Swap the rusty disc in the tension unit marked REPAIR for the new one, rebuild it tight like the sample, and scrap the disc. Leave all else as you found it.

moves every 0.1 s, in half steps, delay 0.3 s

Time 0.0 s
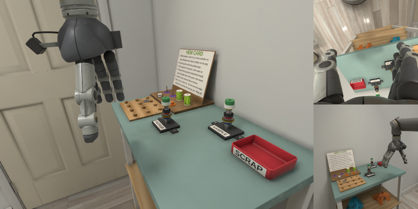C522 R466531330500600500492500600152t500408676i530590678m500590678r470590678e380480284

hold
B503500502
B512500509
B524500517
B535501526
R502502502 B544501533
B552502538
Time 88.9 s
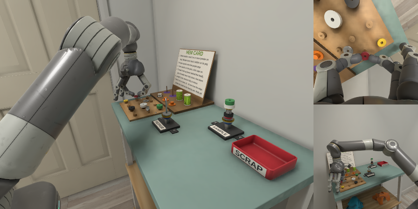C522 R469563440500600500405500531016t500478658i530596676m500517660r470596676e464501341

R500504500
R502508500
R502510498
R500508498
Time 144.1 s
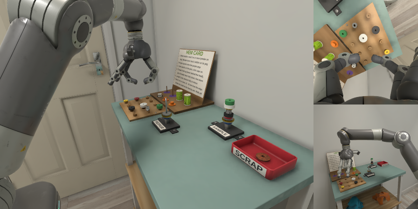C522 R476544427500600499403500525027t500474658i530624657m500524660r470624657e456489332

R487590529502504500500
R496576510
R500550500
R502524498
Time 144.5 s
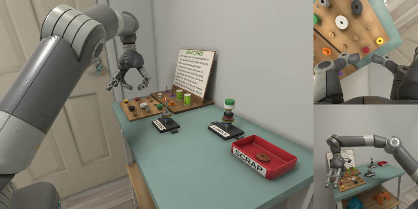C522 R469557439500600499405501531027t500474658i530624657m500524660r470624657e456495341

hold
hold
hold
hold
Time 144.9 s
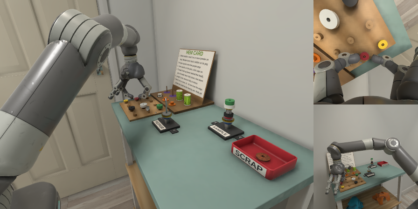C522 R469566440500600500405500531027t500474658i530624657m500524660r470624657e459497341

Rt500504500m500496500
Rt500508500m500492500
Rt500502498i500499501m500496498r500499501
Rt500501500i500501500m500497500r500501500
Rt500498500m500495500
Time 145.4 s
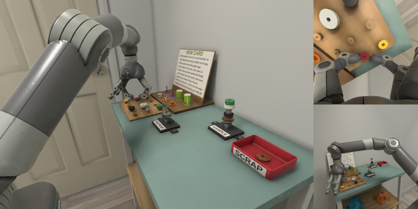C522 R469566440500600500405500531024t500475658i530624657m500522660r470624657e460497341

Rm500496501
Rt500500499m500499500
Rt500504498i500496503m500497498r500498502
R500500498i500495505r500496504
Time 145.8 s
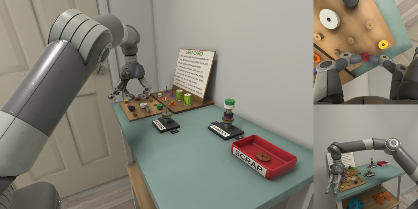C522 R469566440500600500405500531017t500477658i530625656m500517660r470625656e459497341

R500496498t500505499i500493506m500496498r500495504
R500490500i500493506m500495498r500495504
R500482500t500505498m500493497r500495504
R500474500t500506497i500496503m500492496r500493505
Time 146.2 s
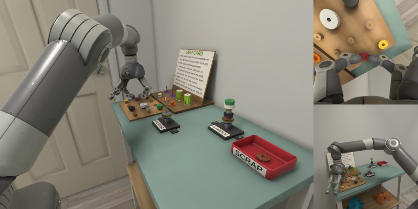C522 R469566439500600500405500531016t500477658i530621660m500517660r470623659e459497341

R500464498i500497502m500491496r500493505
R502454496t500507497i500497502m500490495r500493505
R507430486i500496503r500493505
R515414471t500508496i500495503m500489494r500494504e485480487
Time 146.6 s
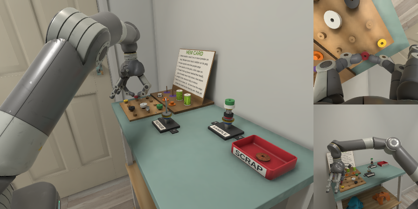C522 R469561439500600500405500531016t500478658i530615665m500517660r470615665e458496341

R526416451e491474468
R537434434i500496502m500487494r500496502e494468450
R545456418t500509495i500494503m500487493r500496502e495466434
R548476410i500493504m500486493r500495503e495466426
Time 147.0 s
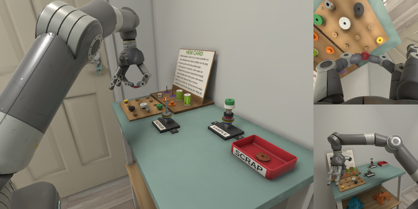C522 R471546435500600501405500531016t500478658i530609669m500517660r470607670e455491337

R550492408t500510495i500492504m500485492r500494503e493468424
R550498408i500493504r500494503e489470426
R550500406
R550500406i500496502r500496502
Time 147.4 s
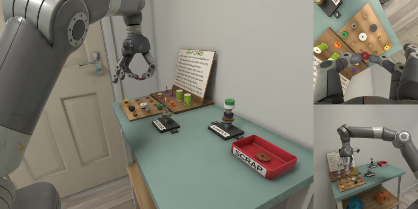C522 R481537417500600501405500531016t500478658i530602673m500517660r470602673e453483321

R552500406
R552502408
R547508414
R539514426
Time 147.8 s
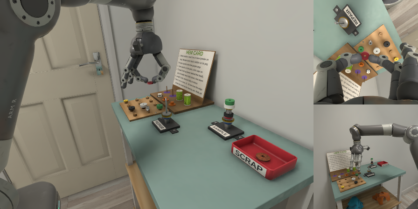C522 R492537396500600501405500531016t500478659i530596676m500517660r470597676e448478306

R524526455
R509534482e504502488
R502524498
hold
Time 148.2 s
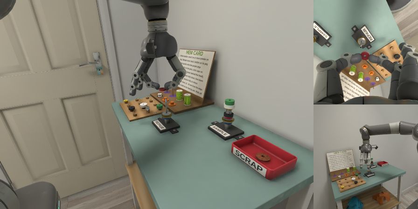C522 R501539380500600501405500531016t500478659i530595676m500517660r470595676e443475300

hold
R500506500
R500512500
R500512500
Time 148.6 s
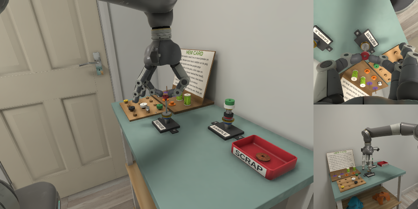C522 R503544378500600500405500531016t500478659i530595676m500517660r470595676e444475298

R500514500
R500524500
R500534500
R502542500
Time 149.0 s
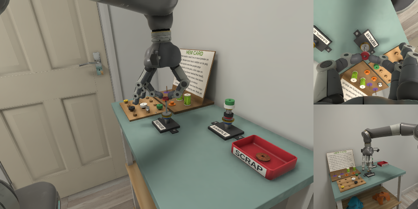C522 R503546378500600500405500531016t500478659i530595676m500517660r470595676e444476298

R500546500
R500536500
R500520500
R500508500
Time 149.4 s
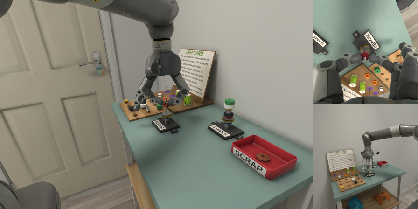C522 R503554378500600500405500531016t500478659i530595676m500517660r470595676e446476298

hold
hold
hold
Rt500508496m500489495
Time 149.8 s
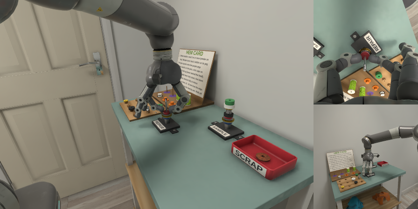C522 R503558378500600500405500531016t500478659i530595676m500517660r470595676e447477297

Rt500503499m500496499
Rt500499500m500501500
Rt500497500m500502500
Rt500496500m500504500
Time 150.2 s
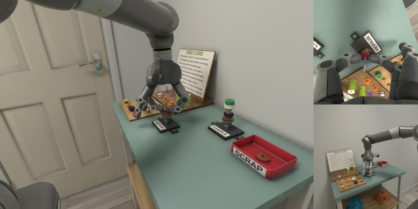C522 R503558378500600500405500531016t500478659i530595676m500517660r470595676e447477297

Rt500493500i500510495m500508500r500510495
Rt500496500i500517491r500517491
Rt500498499i500517490r500518489
Ri500515489r500513491
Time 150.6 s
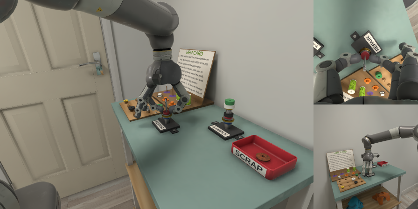C522 R503558378500600500405500531021t500475659i530595676m500520661r470596676e447477297

Ri500512490r500510492
R500498498i500510492r500510492
R500482498i500507495
R500462500r500504496
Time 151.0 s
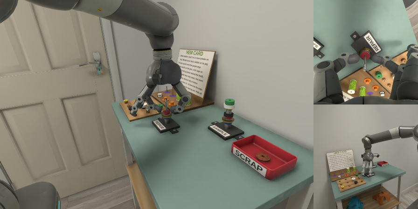C522 R503558378500600500405500531030t500472658i530616664m500525660r470616665e447477297

R500438500i500501499
R496422504r500502498
R481438517
R463466534
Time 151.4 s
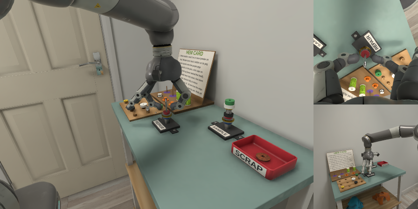C522 R503552378500600500405500531030t500472658i530625657m500525660r470623659e444476298

R442486550
R428496561
R423500565500498500500e503502524
R425502567
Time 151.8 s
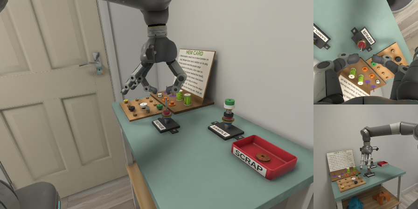C522 R497541383500600500405500531030t500472658i530624657m500525660r470623659e442475301

R427508565
R429520563
R438544555
R452566544
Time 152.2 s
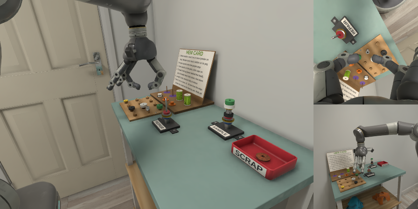C522 R483541395500600500405500530030t500472658i530624657m500525660r470623658e442475305

R467582529
R483584515
R494568504502498502500
R500544500
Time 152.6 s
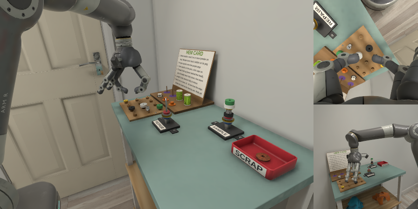C522 R468552409500600499405501530030t500472658i530625657m500525660r470623658e446478313

R502522498
Re508502496
hold
hold
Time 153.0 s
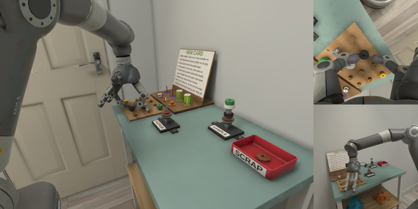C522 R466565410500600500404500530030t500472658i530625657m500525660r470623658e449480314

Rt500504500m500495499r500502498
Rt500508500m500492499
Rt500502499i500499501m500496498r500501499
Rt500501500i500501500m500498500r500502498
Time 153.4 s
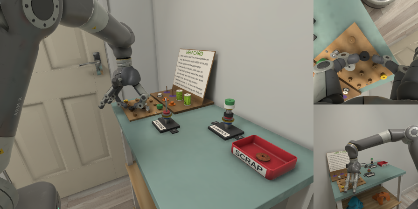C522 R466565410500600500404500530028t500473658i530625657m500524660r470623658e450480314

Ri500500501m500498500
Rt500503498i500495504m500493497r500499500
Rt500506497i500493506m500489495r500496503
Rt500505497i500492506m500491496r500495504
